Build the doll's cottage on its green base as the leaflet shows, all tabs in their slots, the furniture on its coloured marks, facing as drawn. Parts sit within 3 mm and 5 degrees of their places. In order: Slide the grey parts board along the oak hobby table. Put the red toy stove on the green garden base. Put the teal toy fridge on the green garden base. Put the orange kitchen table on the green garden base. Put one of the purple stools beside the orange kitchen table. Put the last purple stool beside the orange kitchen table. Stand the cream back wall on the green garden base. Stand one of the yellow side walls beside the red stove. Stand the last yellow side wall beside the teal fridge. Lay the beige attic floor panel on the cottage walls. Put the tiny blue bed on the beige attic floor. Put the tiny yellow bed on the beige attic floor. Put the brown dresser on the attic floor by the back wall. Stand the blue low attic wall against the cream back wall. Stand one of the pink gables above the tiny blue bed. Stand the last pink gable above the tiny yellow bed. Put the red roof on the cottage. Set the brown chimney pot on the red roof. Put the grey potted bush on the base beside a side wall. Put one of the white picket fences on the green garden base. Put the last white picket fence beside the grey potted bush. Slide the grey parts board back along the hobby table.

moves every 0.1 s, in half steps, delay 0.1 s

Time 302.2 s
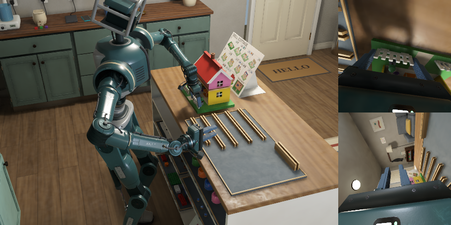C533 R545733580583499555500600501024e433701533 L535794737518598506469500595099e486712791

L500508500
hold
hold
L500506500500500500511
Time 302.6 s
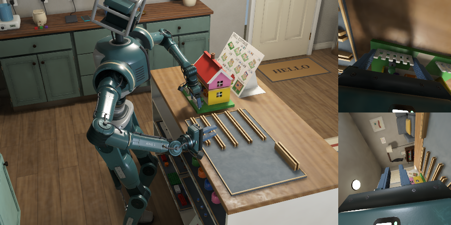C533 R545733580583499555500600501024e433701533 L535794737518598506469500595099e486712791

hold
hold
hold
hold
hold
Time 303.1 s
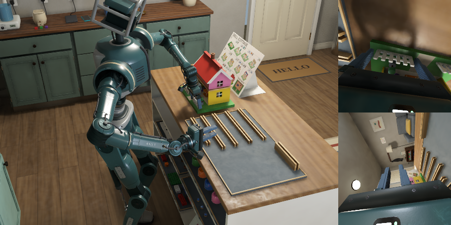C533 R545733580583499555500600501024e433701533 L535795737518598506469500595110e486712791

L500486500
L500470500
L502446499500498500500
L503434497498494501460
